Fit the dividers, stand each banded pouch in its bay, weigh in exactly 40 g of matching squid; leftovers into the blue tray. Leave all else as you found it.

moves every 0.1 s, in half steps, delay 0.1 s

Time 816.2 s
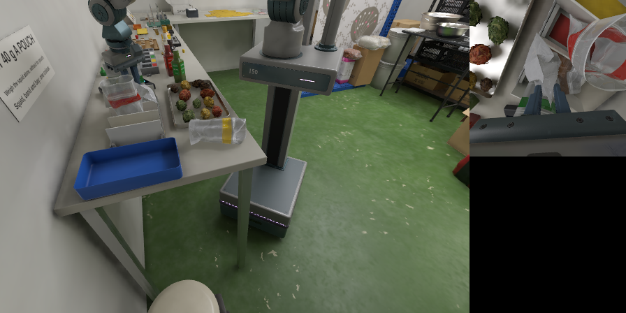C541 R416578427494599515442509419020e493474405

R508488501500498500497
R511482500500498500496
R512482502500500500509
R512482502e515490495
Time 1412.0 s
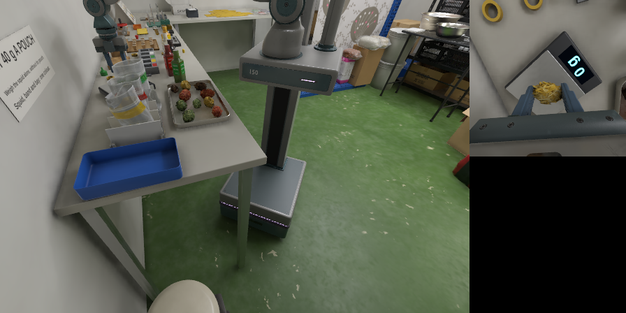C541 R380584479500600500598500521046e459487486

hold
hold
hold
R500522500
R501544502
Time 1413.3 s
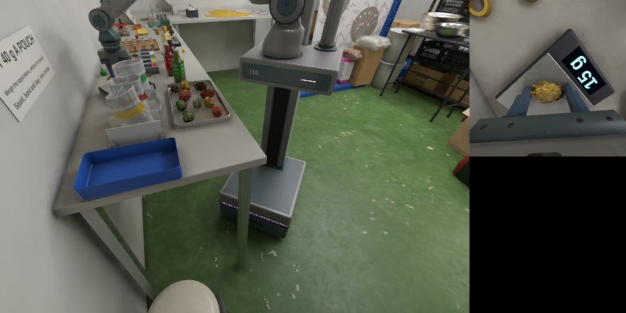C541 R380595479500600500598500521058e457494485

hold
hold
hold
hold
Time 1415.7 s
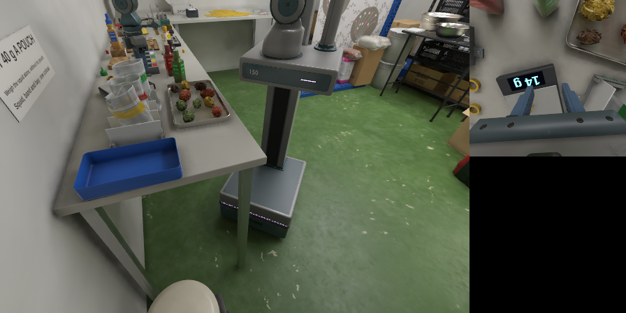C541 R407581479500600500561500421049e471463479

R533500501500540500500
R535500500500540500500
R534498498500540500500
R534498498500540500500
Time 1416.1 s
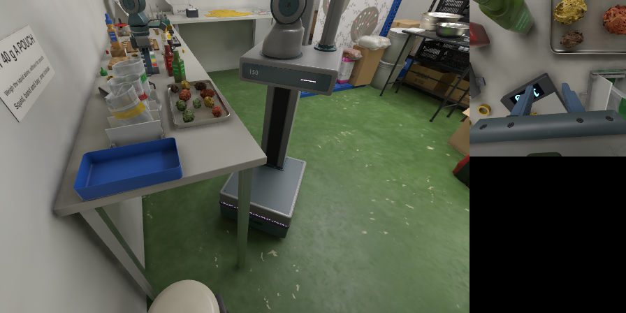C541 R413581479500600500539500408049e474460476

R534498498500540500500
R532500499500540500500
R533500501500542500500
R534500498500540500500
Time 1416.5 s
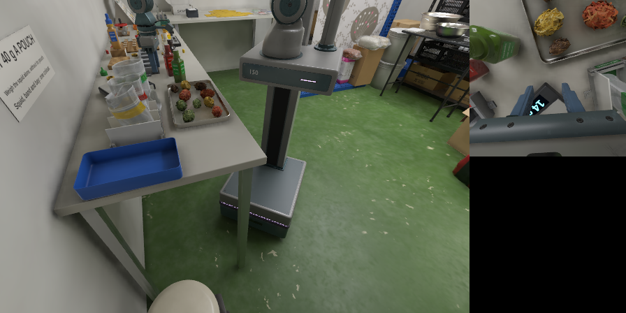C541 R420581479500600500511500401049e477456473

R535502500500540500500
R532504499499540498500
R533504501499542498500
R533506501500540500500
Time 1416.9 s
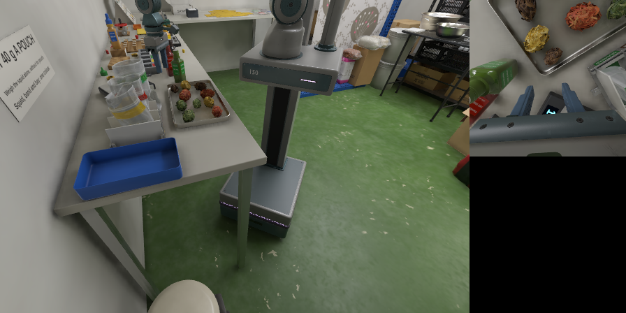C541 R427582479500600500478500402049e479453470

R534508498500540500500
R534510498500540500500
R534510498500540500500
R535512500500540500500
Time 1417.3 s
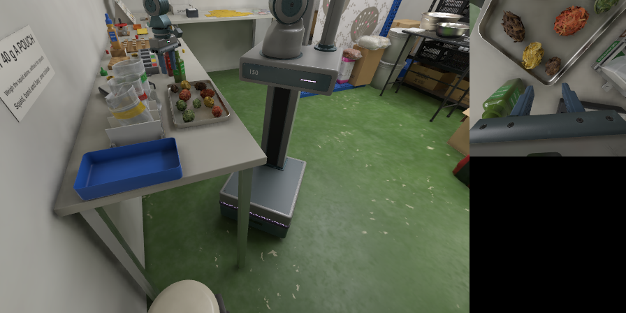C541 R434583479500600500452500413049e481451467

R535514500500542500500
R535516500500542500500
R534514498500540500500
R534514498500540500500
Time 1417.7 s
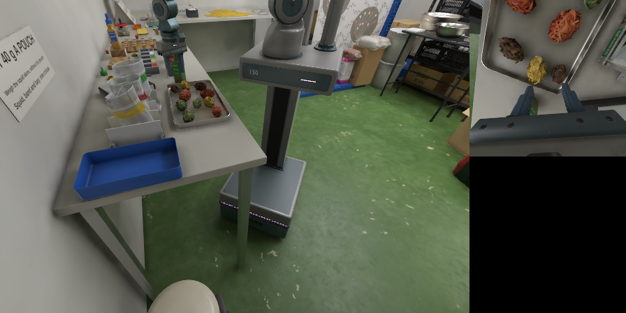C541 R441586479500600500428500431049e482451465

R534516498500540500500
R530516500500538500500
R520510500500524500500
R509504500500510500500
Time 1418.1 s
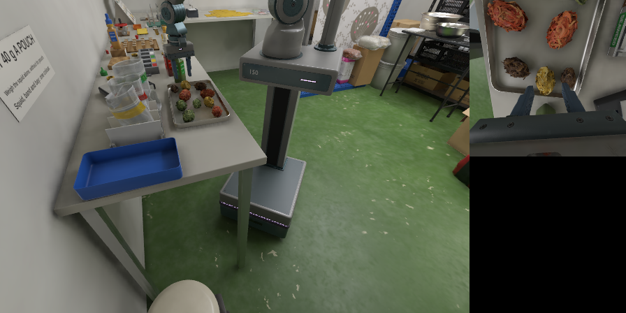C541 R448589479500600500412500452049e482451463

hold
hold
hold
hold
R500524504500506500497
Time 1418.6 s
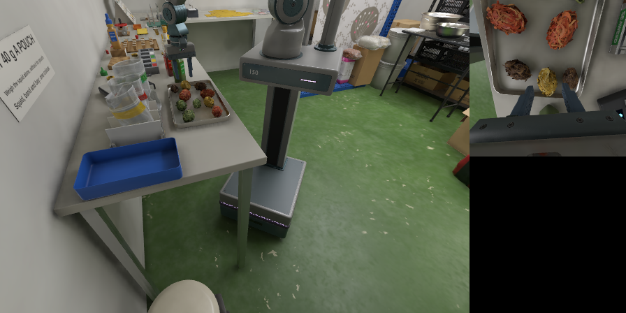C541 R448589479500600500411500454049e482451463

R499548507500512500500
R498562505497512499500
R496556502
R500536500
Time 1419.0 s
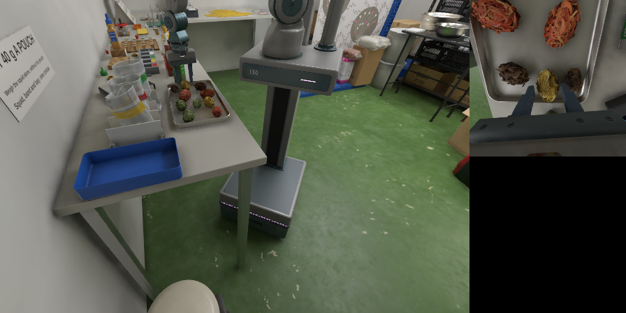C541 R448597480500600500409500459046e476456466

hold
hold
R500498500501500502489
hold
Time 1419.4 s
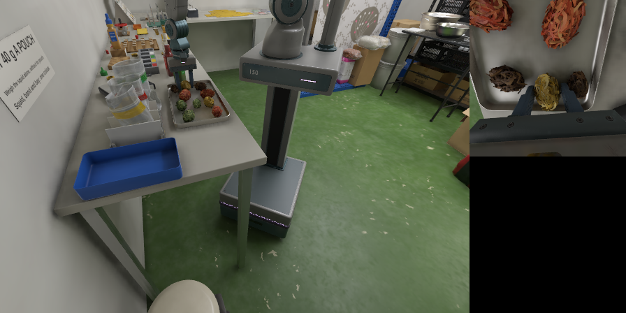C541 R448602480500600500408500460046e473460468

hold
R500500500500500500495
hold
hold
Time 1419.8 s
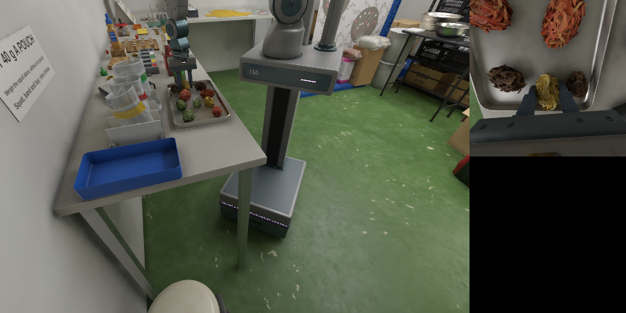C541 R448601480500600500408500460037e473459468

hold
hold
hold
R500470500
R497440499500498500500
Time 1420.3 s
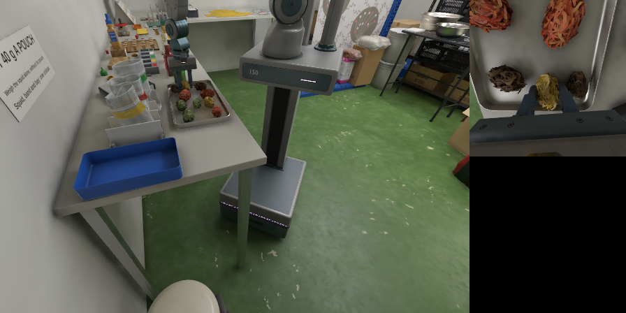C541 R448601480500600500408500460036e473460468

R482428495502490499500
R463442490502480499500
R438464483502470499500
R427482482500464500500
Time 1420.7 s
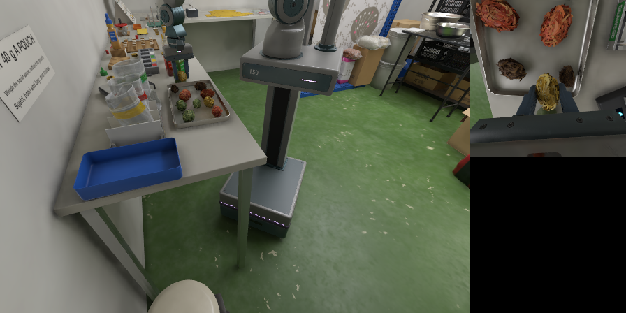C541 R444590478500600500411500454036e480452462

R421492479500462500500e478522499
R421494478500462500500
R421494478500462500500
R421494478500462500500
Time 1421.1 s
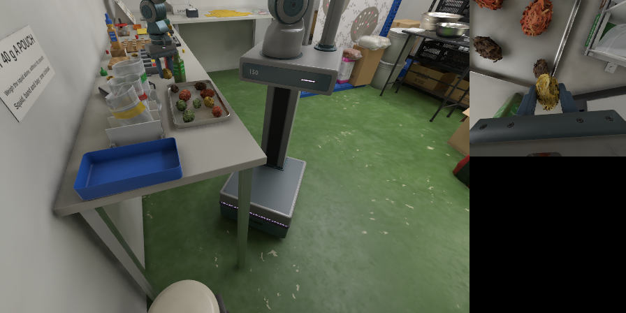C541 R429587474500600500426500432036e477456461

R421492480500462500500
R421492479500462500500
R421492479498460501500
R421494480501460502500
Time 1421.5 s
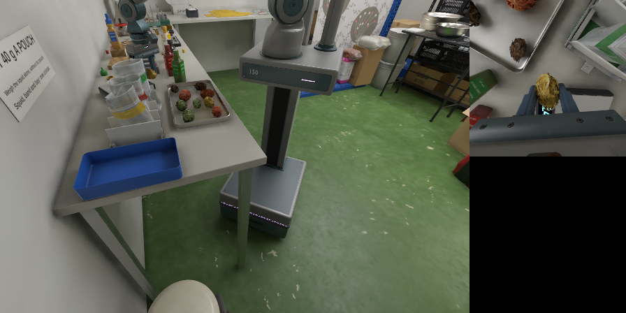C541 R413585470501600500447501415036e471462460

R421492480501462502500
R421492478500462500500
R421492480500462500500
R422494481498462501500
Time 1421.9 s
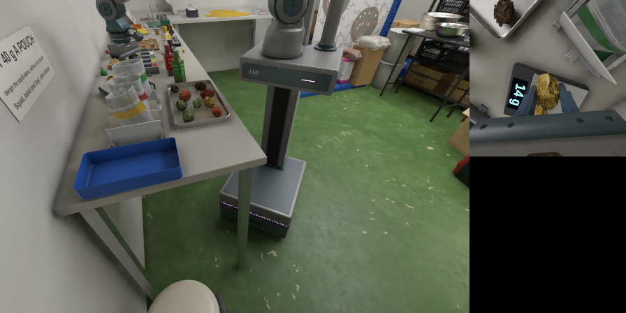C541 R398584466500600501469501405036e465471461

R429494481499466503500
R438494483501470502500
R463496490500482500500
hold
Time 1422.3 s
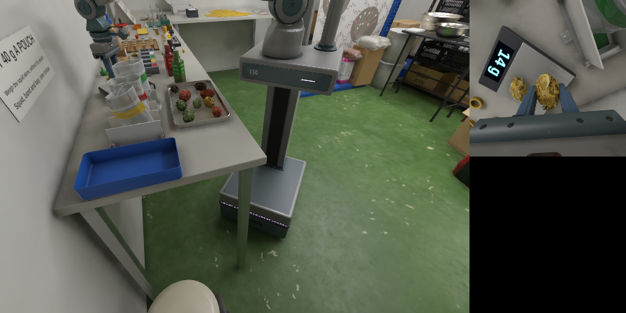C541 R382583462500600500497500400036e459483462

hold
R502500499501500502500
R500500500
hold
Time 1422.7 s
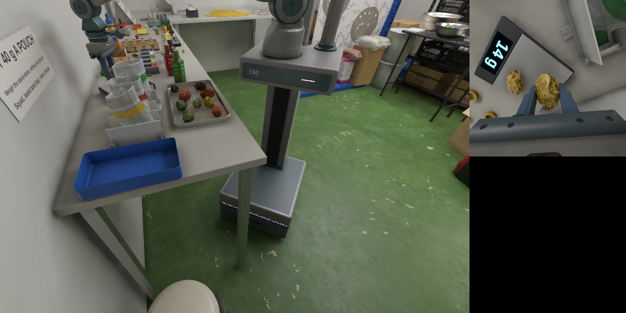C541 R380583461500600500500500400036e458485462

R501502502
R500522500
R501544502
R499556503
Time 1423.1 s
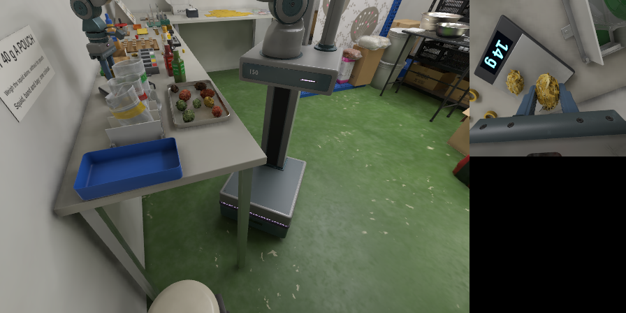C541 R380584461500600500500500400036e458485462

R500552504500500500537
R501532502
R500512500
hold
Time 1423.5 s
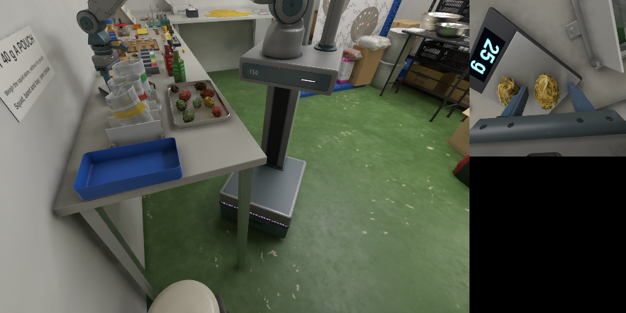C541 R380594462500600500500500400073e456491462

R500500500500492500500
R501500502500456500500
R501500502500416500500
R501498502500394500500
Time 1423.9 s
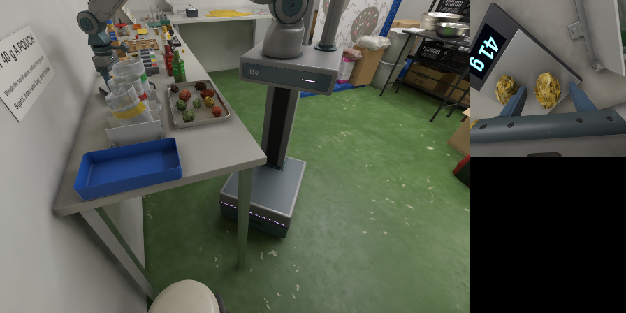C541 R380594462500600500512500401073e456491463

R500498500500390500500
R500500500500390500500
R500500500500388500500
R501500502500388500500
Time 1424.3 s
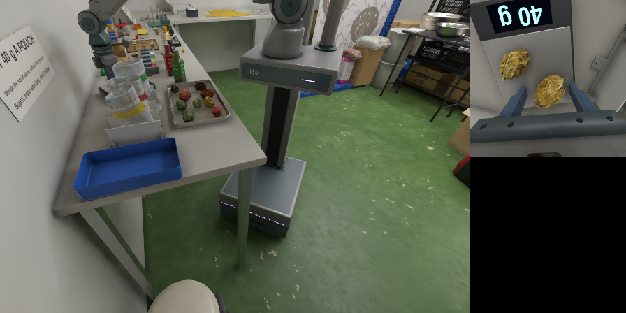C541 R380594462500600500577500436073e456491468

R501500502502396499500
R500500500500432500500
R499500498500472500500
hold
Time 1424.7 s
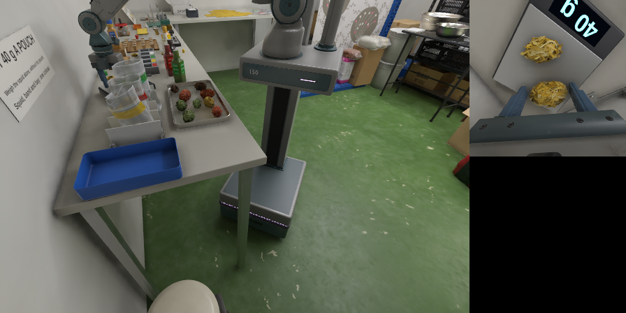C541 R380594462500600500600500499073e455492473

hold
hold
hold
hold
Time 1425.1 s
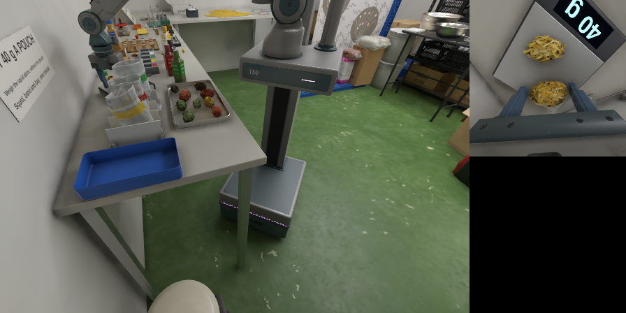C541 R380594462500600500600500501073e455492473

R500500500500500500483
hold
hold
hold
hold
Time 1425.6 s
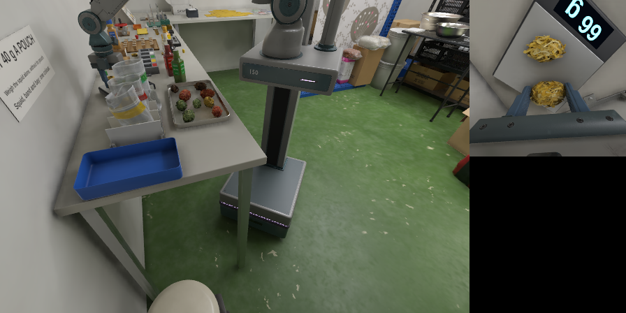C541 R380594462500600500600500501058e455492473

hold
hold
hold
R503466501
